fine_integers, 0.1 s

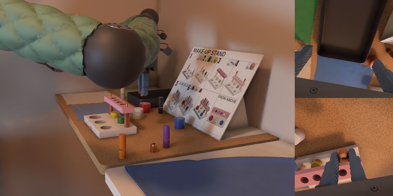R 691 -177 138, 0 0 -100, 0 -100 0, 19. L 859 174 174, 0 0 -100, 0 -100 0, 110. Base. Camera 282 -1177 354, 38 90 -22, 92 -39 0
69078,-17683,13816,-31387,-7,-48,1863,85935,17390,17414,-31384,-11,39,11000,0,0,0

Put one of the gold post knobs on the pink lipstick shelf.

67420,-13745,14254,-31388,-18,-24,0,85942,17431,17407,-31399,-11,24,11000,0,-4,-2
